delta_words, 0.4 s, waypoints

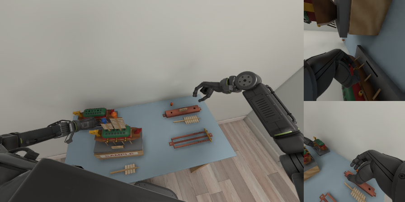R 222 463 381, -45 87 -22, -42 0 91, 22, tips 13 22 104, 20 57 106, 5 57 105, -8 33 56, -18 33 50. L -367 715 380, -8 75 66, -99 -1 -10, 1, tips 15 -28 90, 16 -45 92, 6 -37 53, -8 -35 48, -18 -34 43. Base. Head 15 52. Camera 789, 0 79 61, 100 0 0

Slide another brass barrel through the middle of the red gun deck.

R right 0 tipaway 0 close 1t500500500i500501500r500500500l500500500 L left 1 away 11 tipaway 0 close 1t501494498i501505497m500500500r500500501l501501501 B500500500
